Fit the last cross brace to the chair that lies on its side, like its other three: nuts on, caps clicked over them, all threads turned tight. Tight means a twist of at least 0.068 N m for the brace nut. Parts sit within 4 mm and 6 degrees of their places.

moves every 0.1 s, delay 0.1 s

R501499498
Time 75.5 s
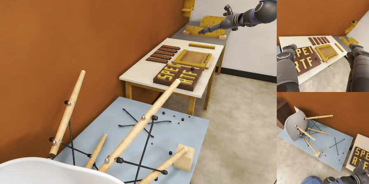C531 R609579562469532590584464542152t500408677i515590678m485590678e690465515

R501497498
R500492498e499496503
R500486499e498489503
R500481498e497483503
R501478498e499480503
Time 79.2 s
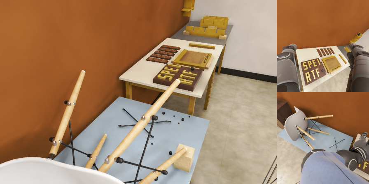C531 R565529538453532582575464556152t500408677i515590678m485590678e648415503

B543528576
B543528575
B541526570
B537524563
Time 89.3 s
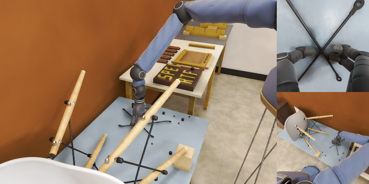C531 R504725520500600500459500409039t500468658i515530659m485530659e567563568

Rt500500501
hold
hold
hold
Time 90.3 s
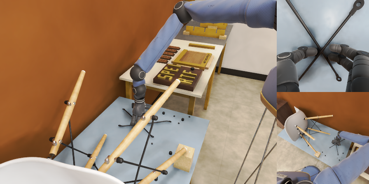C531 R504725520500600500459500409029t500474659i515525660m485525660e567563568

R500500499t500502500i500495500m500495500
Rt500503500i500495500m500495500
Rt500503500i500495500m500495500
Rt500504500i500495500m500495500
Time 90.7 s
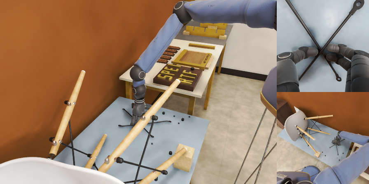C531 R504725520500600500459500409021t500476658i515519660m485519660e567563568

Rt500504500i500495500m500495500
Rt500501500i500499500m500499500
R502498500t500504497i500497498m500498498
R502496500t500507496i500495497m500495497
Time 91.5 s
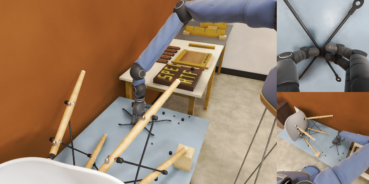C531 R504722520500600500459500409014t500479658i515515659m485516659e569561569

R501480499t500510495
R501483499500500500500
R501487500
R500493500
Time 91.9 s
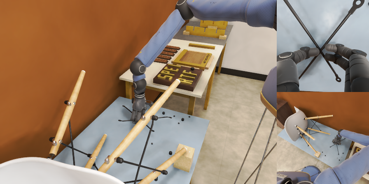C531 R504715520500600500458500409014t500479659i515515659m485516660e571559571

hold
hold
hold
R501489499
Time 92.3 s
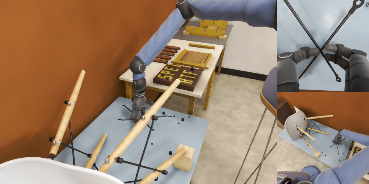C531 R504714520500600500458500409014t500479659i515515659m485516660e571559571

R501478499e503490503
R499465497501500502500e507485506
R498456494503500504500e512484509
R496448492505500509500e519482513
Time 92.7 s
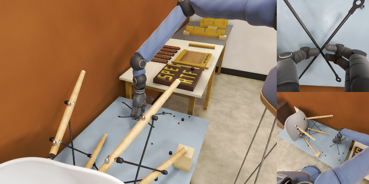C531 R504705519498600501458500409014t500479659i515515659m485516660e575553574

R494444489506500513500e522483514
R493443486507500516500e521485513
R490445483507500518500e517488510
R488446480506500518500e512489507
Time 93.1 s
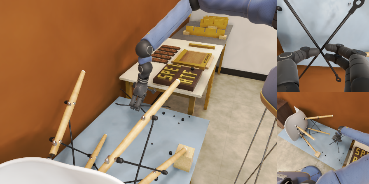C531 R500682515478597509458499409014t500479659i515515659m485516660e584546579

R487448478505500516500e505491504
R485448476504500513500e499490499
R483449475502500510500e491488496
R481451472500499506500e486486492
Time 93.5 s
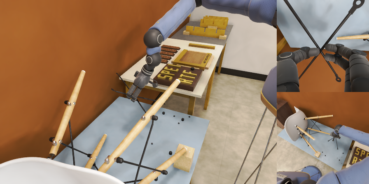C531 R493659506457589515459496409014t500479659i515515659m485516660e583541579

R481454472498499502500e483486491
R480451469497499501500e479480488
R481454468498500501500
R480455465498499501500t500510494i500494499m500492497
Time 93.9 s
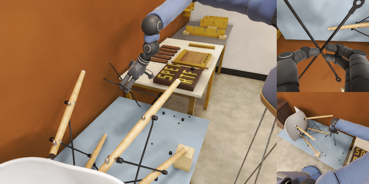C531 R485640494453588512460491409014t500479659i515515659m485516660e574533574

R480457464497499500500
R480458463497499500500e476480482
R481460461497499501500e475478479
R481461459497499501500
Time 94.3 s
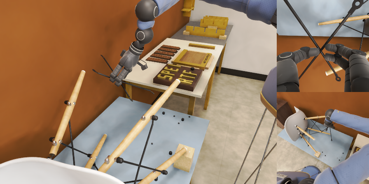C531 R476623479453588507462487409014t500479659i515515660m485515660e563524565

R482463457497499501500
R483465455496499501500e476475474
R484467453496499501500e477467471
R485468451496499500500e477471470
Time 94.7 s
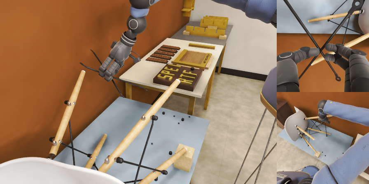C531 R468608461451587502463482409014t500479659i515515660m485515660e552513553

R488472449497499499500e474480467
R490475447499500495500e469482460
R491478447501500491500e466479450
R493482448503500486500e464477440
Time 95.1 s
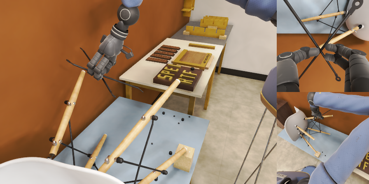C531 R462598440456590499462481409014t500479659i515515660m485515660e538503535

R497488454506501482500
R500492459507502481500
R502496464508502482500e473484433
R503498467508501483500e480474429
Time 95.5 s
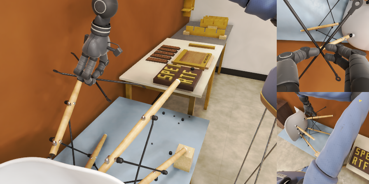C531 R461594422479598507458498409014t500479659i515515660m485515660e525494507

R505500469508501484500e485471426
R506502470508501485500e489473424
R507506470509501485500e491480421
R508509470508501486500e492488420
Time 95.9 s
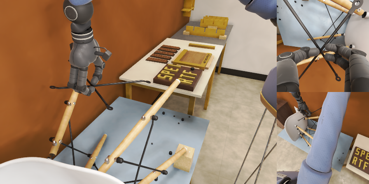C531 R463596409503598518459518411014t500479659i515515660m485515660e520483476

R511514471508501487500e494495422
R512518473507501489500e497499425
R513524476506501492500e499503434
R511526482504501495500e501505451
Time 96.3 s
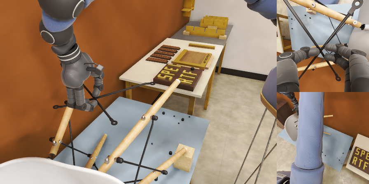C531 R468603398521593529462535414014t500479659i515515660m485515660e519481446

R508523490e501503468
R505516496500500499500e501502483
R503507499e499503492
Re499503496
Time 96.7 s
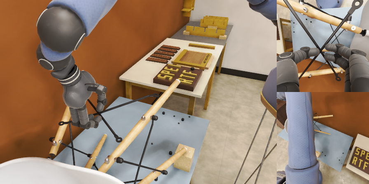C531 R470612394525592531463539415014t500479659i515515660m485515660e520480438

hold
hold
hold
hold
hold
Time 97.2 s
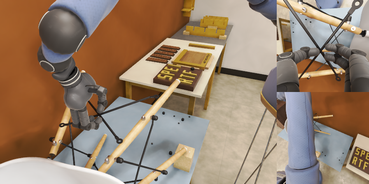C531 R470612394525592530463538415014t500479659i515515660m485515660e520480438

R502499499
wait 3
R496504500500500501500
R490510500499500501500
R484515501498500501500
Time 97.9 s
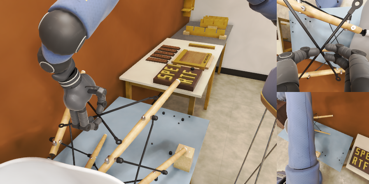C531 R468614394524592530463537415014t500479659i515515660m485515660e519482438

R482518501497500501500
R483521501
R487523500499500501500
R492521499499500502500
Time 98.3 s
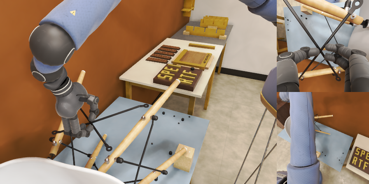C531 R461624395524593527462534414014t500479659i515515660m485515660e515491437

R497517500
R501509500e496510496
R502503499500500500500e499505494
hold
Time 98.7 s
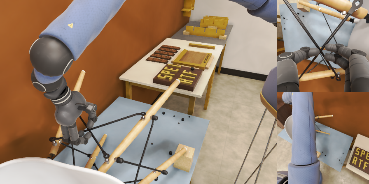C531 R460629395523594526462534414014t500479659i515515660m485515660e514494438

R501498499
hold
R501500499
R501501499
R501501499
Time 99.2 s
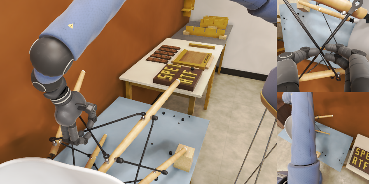C531 R459630395523594526462533414014t500479659i515515660m485515660e514494438

R501501499
R501501499
R501502499
R501502499
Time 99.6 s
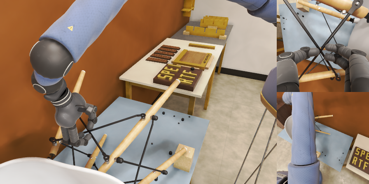C531 R459631395523594526462533414014t500479659i515515660m485515660e513495438

R502502499
R501502499
R501502499t500506497i500497499m500495497
R501498499t500504498i500499500m500497498
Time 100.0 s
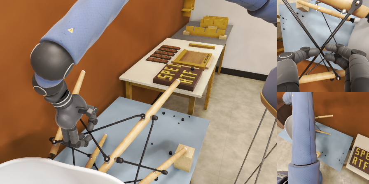C531 R459632395523594526462533414013t500479658i515515660m485515661e513496438

hold
hold
hold
hold
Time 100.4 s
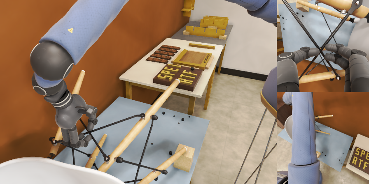C531 R459632395523594526462533414014t500479659i515515661m485516661e513496438

hold
R501497499499500502500
R502496499498500503500
R502495499498500502500
hold
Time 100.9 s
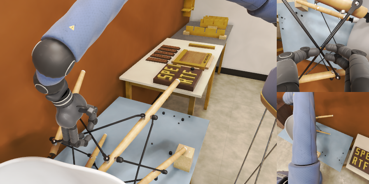C531 R459631395521595524461531413014t500479659i515516661m485516661e513494442

R501497498
hold
hold
R501498498500500501500
R502499498
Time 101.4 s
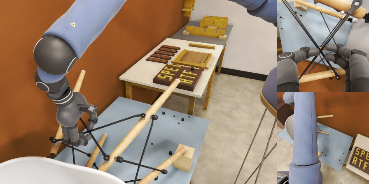C531 R459631395521595524461530413015t500479659i515515661m485516661e513494442

R502500498499500501500
R501501498
R501498498
R501497498501500500500
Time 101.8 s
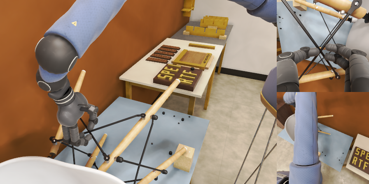C531 R459631395520595523461529413015t500479659i515515661m485516661e513494443

Ri500498499m500495497
Ri500497499
Rt500505497i500497498m500495496
Rt500506497m500494496
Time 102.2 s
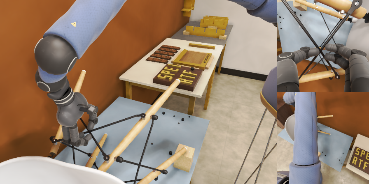C531 R459631395520595524461530413014t500478659i515515661m485516661e513494443

R501497497499499501500
R501496496499499502500
R501495495t500507497i500496499
R501494496500500502500t500508496i500496498m500493495
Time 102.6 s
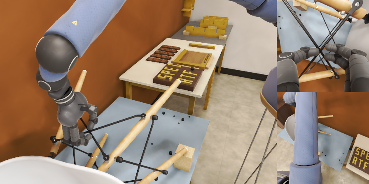C531 R460631395519596523461529413015t500478659i515515660m485515661e513494444

R501495497
hold
Rt500507496i500497499m500498500
Rt500504498i500498500m500503503
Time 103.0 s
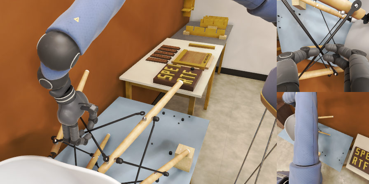C531 R459630394517596523460528413011t500479659i515515660m485509656e514493444

hold
R502498499497499502500
R502497499493497505500i500499499m500501500
R502497499493497506500e498505538
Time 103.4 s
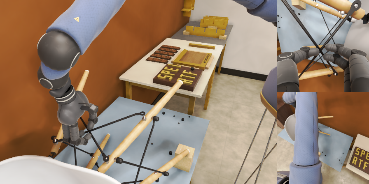C531 R459630394515597520460525412013t500478660i515515661m485512659e514491451

R502499499496499504500
R501502498e495514509
R501503496t500503498i500497499e496511501
R501498498e500500497
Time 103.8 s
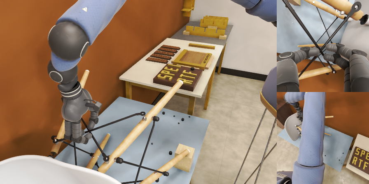C531 R460630394510598515461518410014t500478659i515516661m485513659e513495458

hold
R501495499
hold
hold
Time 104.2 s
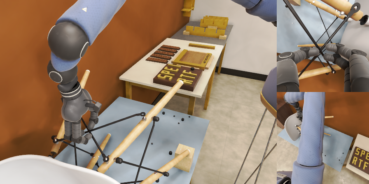C531 R460629394510598516461518410014t500478659i515516661m485513659e514493457

hold
R501499499
R502498500
R502498500
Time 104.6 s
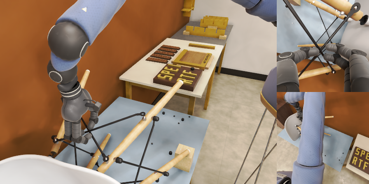C531 R460629394510598515461518410014t500478659i515516661m485513659e514493457

R502498500499500500500
R501498500498500501500
R501497500497500502500
R502497500497500502500
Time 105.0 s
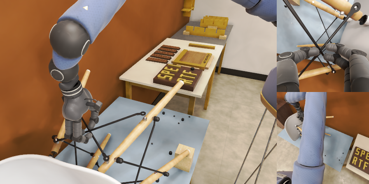C531 R460629395509599513460515409014t500478659i515516661m485513659e514493461

R502497499497500502500
R502497499497500502500
R502496499497500502500t500504498i500496498
R502497500498500502500
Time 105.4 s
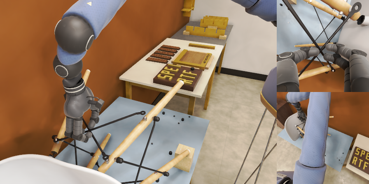C531 R460629395506599509460510409013t500479659i515516661m485513659e514492466

R502498500498500502500t500505497i500495497m500499499
hold
R502498499499500500500t500508497i500493496m500497499
hold
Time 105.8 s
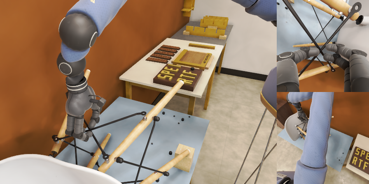C531 R460628395504600507459508409012t500479659i515517661m485511658e515492469

R501498499i500491496m500497499
hold
Rt500508496i500489495m500498499
R501499500
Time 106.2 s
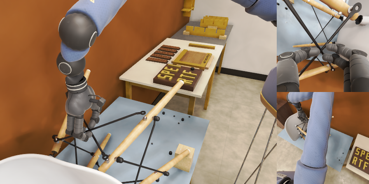C531 R460628395504600506459508409010t500480659i515517662m485509657e515492469

R501498501
R501497501t500509495i500488493
R501495500499499501500
R502494499499499502500
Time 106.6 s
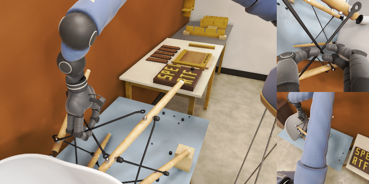C531 R460628396504600506459507409009t500481659i515517662m485508657e515492471

R502494499
R502494499500499502500
R501494498
hold
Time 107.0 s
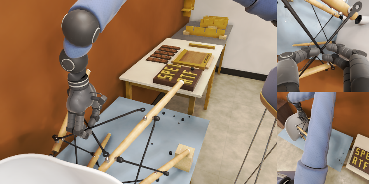C531 R460626396501600506459506409009t500481659i515517662m485508657e516491472

hold
R502498499
Rt500508496i500489495m500497500
Rt500507496i500495500
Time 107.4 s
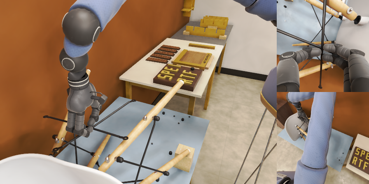C531 R460626396501600505460506409001t500484658i515509656m485508657e516491472

Rt500506497i500497501m500498500
Ri500495499m500499500
Rt500503499i500496499m500498500
Rt500503499i500496499m500497500
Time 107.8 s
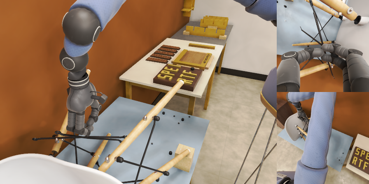C531 R460626396501600506460506409000t500490655i515505657m485505657e516490472

Rt500504499
Rt500504499i500496499m500496499
Rt500505499i500496499m500496499
Rt500505498m500496498
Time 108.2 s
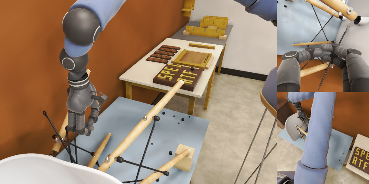C531 R460626396501600506460506408000t500492656i515504658m485504658e516490472

Rt500502500i500499500m500498500
Rt500498501i500501501m500501501
Rt500498501m500501501
Rt500499501
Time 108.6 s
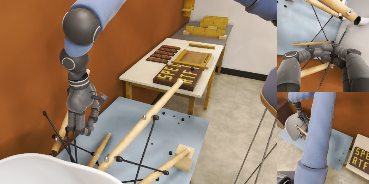C531 R460626396501600506460506408000t500490657i515505659m485505659e516490472

hold
hold
hold
hold
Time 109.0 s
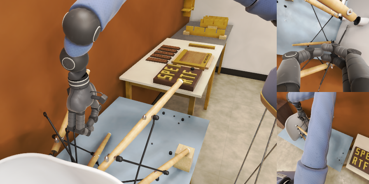C531 R460626396501600506460506408000t500490658i515505659m485505659e516490472

hold
hold
hold
hold
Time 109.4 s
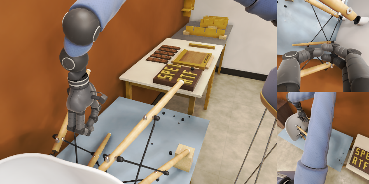C531 R460626396501600506460506409000t500490658i515505659m485505659e516490472

hold
hold
hold
hold
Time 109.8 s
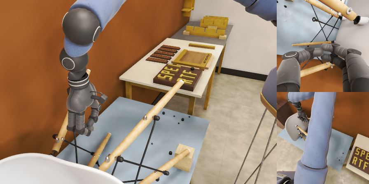C531 R460626396501600506460506409000t500490658i515505659m485505659e516490472

hold
hold
hold
hold
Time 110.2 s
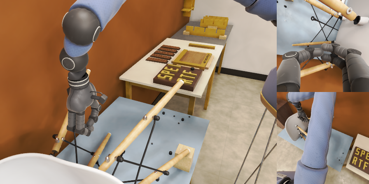C531 R460626396501600506460506409000t500490658i515505659m485505659e516490472

hold
hold
hold
hold
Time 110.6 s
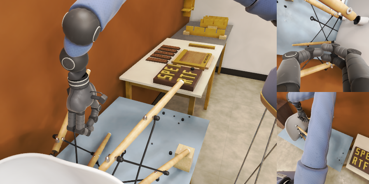C531 R460626396501600506460506409000t500490658i515505659m485505659e516490472

hold
hold
hold
R501494499499496500500
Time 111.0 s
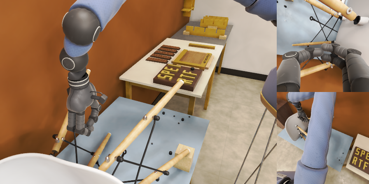C531 R460626396501600506460506409000t500490658i515505659m485505659e516490472

R501489500499491500500
R502488500499489500500e501499504
R503494499500493500500e499504503
hold
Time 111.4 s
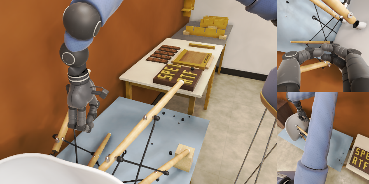C531 R460622396501600504471504404000t500490658i515505659m485505659e517489474

hold
R500499499
hold
hold
